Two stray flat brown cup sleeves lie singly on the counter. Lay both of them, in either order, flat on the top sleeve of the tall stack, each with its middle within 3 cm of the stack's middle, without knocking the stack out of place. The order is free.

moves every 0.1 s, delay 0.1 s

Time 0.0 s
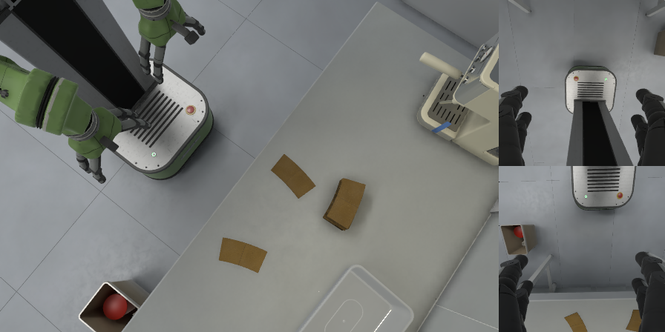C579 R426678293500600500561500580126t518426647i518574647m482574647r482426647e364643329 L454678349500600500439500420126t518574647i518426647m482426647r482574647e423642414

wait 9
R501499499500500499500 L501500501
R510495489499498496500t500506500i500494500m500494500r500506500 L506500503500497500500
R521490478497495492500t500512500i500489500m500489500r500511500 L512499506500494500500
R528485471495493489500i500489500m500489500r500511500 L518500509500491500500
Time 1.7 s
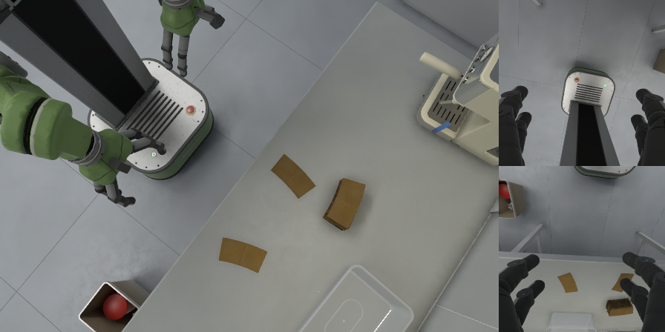C579 R444669276526596492547494588096t518442647i518554647m482554647r482446647e376649321 L467678356499600500459499409126t518574647i518426647m482426647r482574647e422642413

R525481474492492485500t500507500i500489499m500489499r500511499 L523499521501486500500
R526480473491492485500t500507500i500489494m500489494r500511494 L521499521501487500500
R527480471491493485500t500508500i500491493m500491493r500509493 L519500519500488499500
R529478470491494486500t500508498i500494493m500494493r500506493 L516499517500490499500
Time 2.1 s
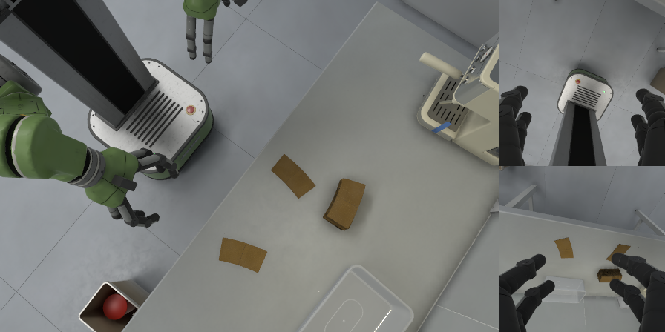C579 R456661264546587486536496593073t518451647i518540642m482540642r482460642e382653314 L476678365499600499477499403126t518574647i518426647m482426647r482574647e421642411

R530476468491494487500t500509495 L511499514501492499500
R531476467494496491500t500509492 L505500508501495500500
R532476467497498495500t500506501i500490497m500490497r500510497 L501500503
R532476467t500499500i500500499m500500499r500500499
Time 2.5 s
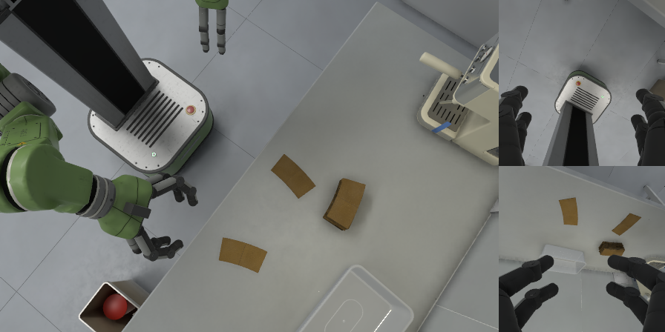C579 R470651250558580483529499596058t518462641i518536638m482536638r482464638e392650303 L479678369499600500485500401126t518574647i518426647m482426647r482574647e421642410

R531478469t500502499i500498500m500498500r500502500
R525482474t500501495i500505501m500505501r500495501
R519486481
R510492490
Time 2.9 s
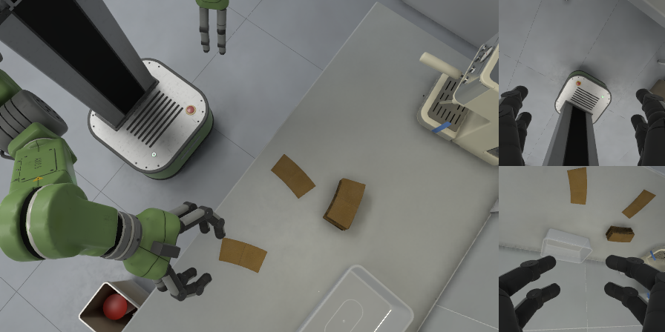C579 R482644238558579483529500596057t518463639i518536638m482536638r482464638e402641292 L480678369499600500485500401126t518574647i518426647m482426647r482574647e421642411

Rt500500499
hold
hold
hold
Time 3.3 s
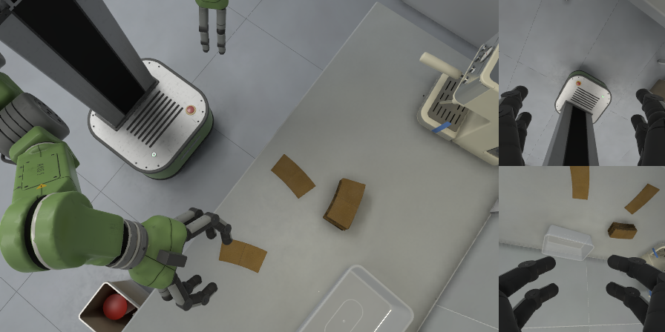C579 R483643237559579482529500596058t518463638i518537638m482537638r482463638e403640292 L479678369500600500485500401126t518574647i518426647m482426647r482574647e421642411

hold
R500501501 L500500501
R499504501e500505500 L500503501e501508499
R499508501e500509501 L499508501
R499512501e501515500 L499513501e500515500
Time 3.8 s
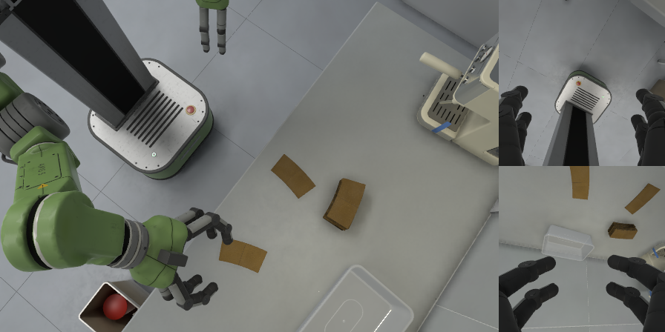C579 R483644237559579482529500596058t518463638i518537638m482537638r482463638e403642292 L480679369500600500485500401126t518574647i518426647m482426647r482574647e421645410

R499515501e501518500 L499517501e500517500
R499521501e500523500 L499522501e500522500
R499524500e500525500 L499525500e500525500
R500528500e499527501 L500528500e500529500
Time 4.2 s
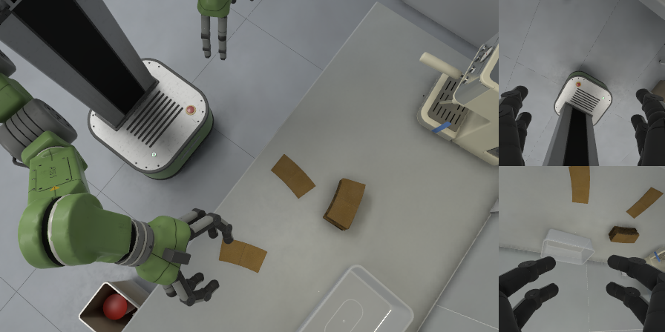C579 R483652237559579482529500596058t518463638i518537638m482537638r482463638e403652292 L479687369500600500485500401126t518574647i518426647m482426647r482574647e421654410

R500528501e499527501 L500528501e500528500
R499526501e499526501 L499526501e500526500
R499524501e499525501 L499525501e500525500
R499523501e500524500 L499523501e500524500
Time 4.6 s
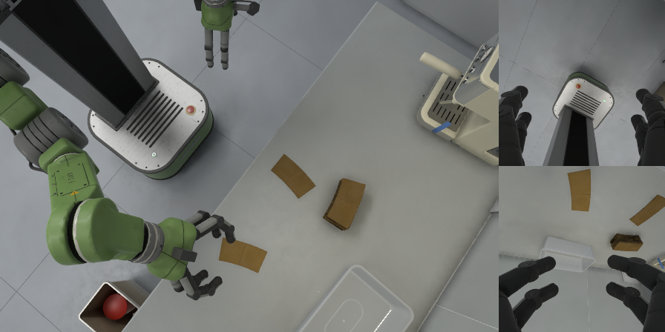C579 R483664237559579482529500596058t518463638i518537638m482537638r482463638e402662292 L479699369499600500485500401126t518574647i518426647m482426647r482574647e421665410

R499522501e500524500 L499522501e500523500
R499521501e500523500 L499522500e500523500
R499522501e500523500 L500523500e501523500
R500522501e500523500 L500523501e500524500
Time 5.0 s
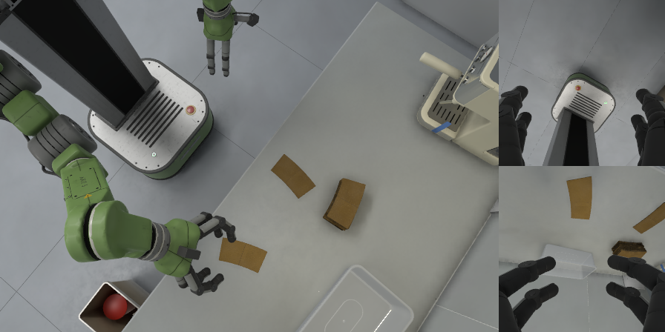C579 R483674237559579482529500596058t518463638i518537638m482537638r482463638e402672292 L479709369500600500485500401126t518574647i518426647m482426647r482574647e421675410

R500522500e500523500 L499522501e500524500
R499522500e500523500 L499522501e500523500
R499522501e500523500 L499522500e500523500
R499522501e500523500 L500522500e500522500
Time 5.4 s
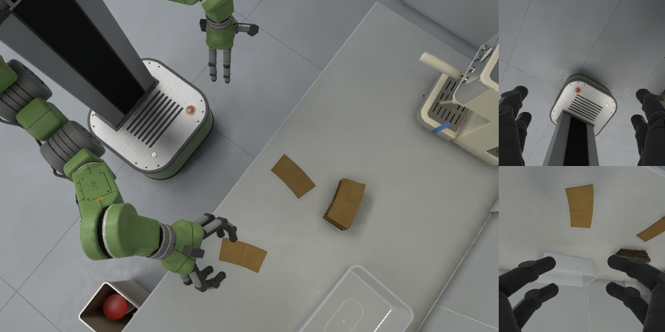C579 R483684237559579482529500596058t518463638i518537638m482537638r482463638e402682292 L479719369500600500485500401126t518574647i518426647m482426647r482574647e421685410

R499521501e500522500 L500521500e500522500
R499520501e500522500 L499521501e500522500
R500520501e500522500 L499521501e500522500
R500521500e500522500 L499521501e500522500
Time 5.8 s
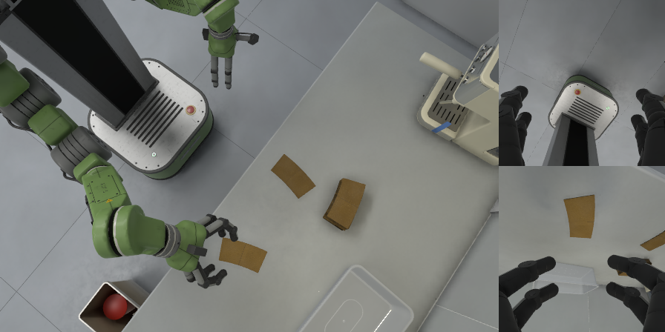C579 R483693237559579482529500596058t518463638i518537638m482537638r482463638e402691292 L479728369500600500485500401126t518574647i518426647m482426647r482574647e421694410

R499520500e500522500 L500521501e500521500
R499520501e500522500 L500521501e500521500
R499519501e500521500 L499520500e500521500
R499519501e500520500 L499519500e500520500
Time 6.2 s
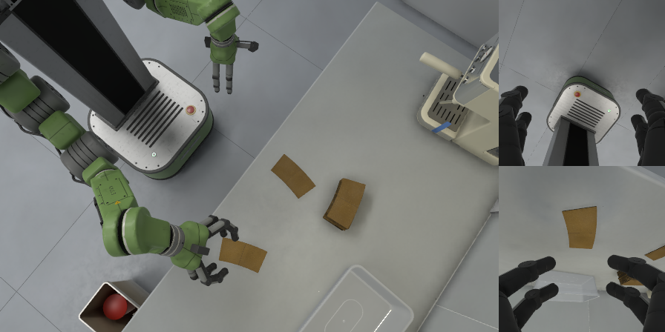C579 R483702237559579482529500596058t518463638i518537638m482537638r482463638e402701292 L479737369499600500485500401126t518574647i518426647m482426647r482574647e421703410

R499516500e501518500 L499517500e500518500
R500513500e501516499 L500513501e501515499
R500508501e502512499 L500508501e501510499
Re501506499 Le500505500
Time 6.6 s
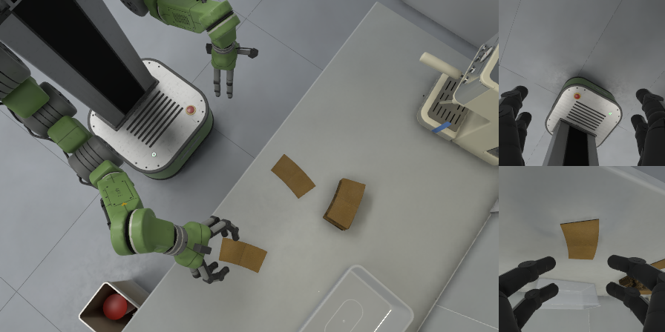C579 R483709237559579482530500596058t518463638i518537638m482537638r482463638e403707292 L479744369499600500485500401126t518574647i518426647m482426647r482574647e421709410

hold
hold
hold
R507512498
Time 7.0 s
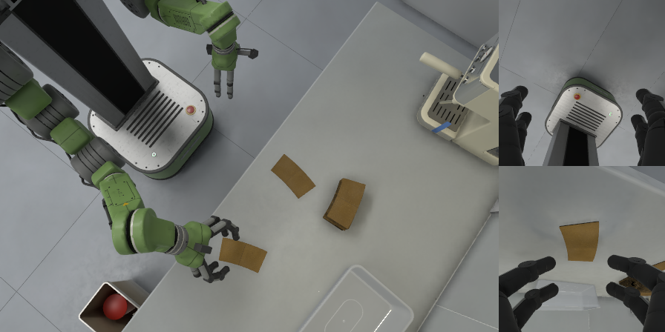C579 R483709238559579482529500596058t518463638i518537638m482537638r482463638e403707292 L479744369500600500485500401126t518574647i518426647m482426647r482574647e421710410

R514522495
R513526495
R507523498499501499500
R502520500
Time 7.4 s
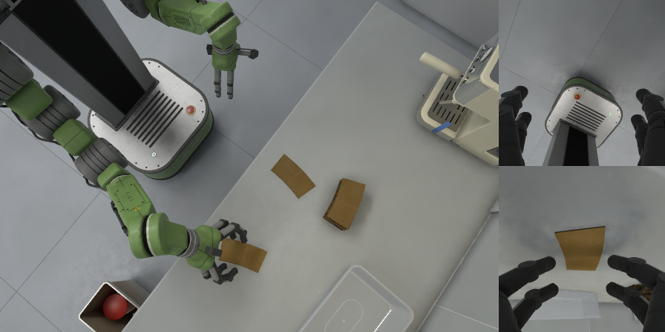C579 R488719236559579482530500595058t518463638i518537638m482537638r482463638e404711292 L480744369499600500485500401126t518574647i518426647m482426647r482574647e421709410

R499516500
R499510500
hold
hold
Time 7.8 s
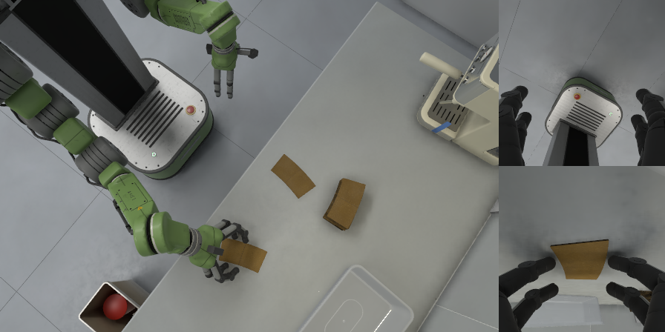C579 R488722236559578481530500595058t518463638i518537637m482537638r482463638e403713293 L479744369500600500485500401126t518574647i518426647m482426647r482574647e421709410

hold
Rt500504495i500495493m500495493r500505493
Rt500505493
Ri500494494
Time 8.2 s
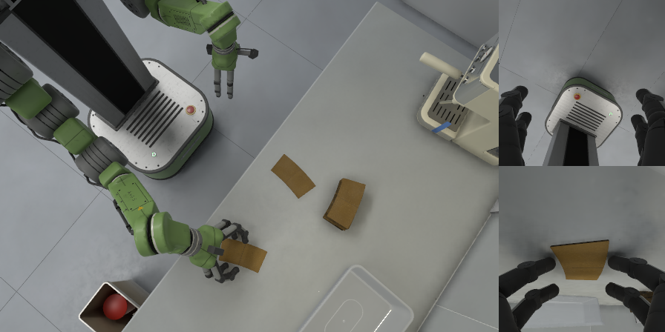C579 R488723235559578481530501595052t518465634i518534633m482533633r482467633e403713293 L480744369499600500485500401126t518574647i518426647m482426647r482574647e421710410

Ri500495498m500496497r500504497
Rt500501501i500499500m500499500r500501500
Rt500500505i500496499m500497499r500503499
Rt500503504i500494498m500496499r500504499
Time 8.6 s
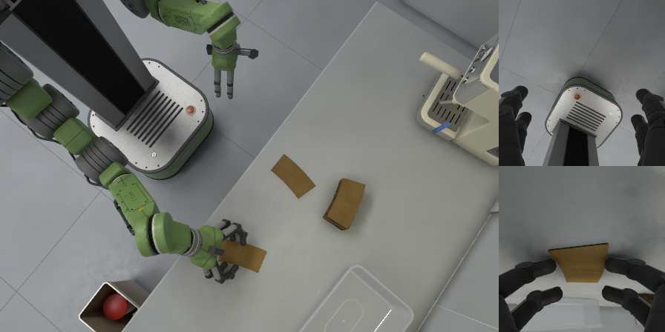C579 R488723235559578481530501595051t518465632i518533631m482531631r482469631e403713293 L479744369500600500485500401126t518574647i518426647m482426647r482574647e421710410

hold
R500501501t500506497i500491498m500494498r500506498
R500497501
R500491501
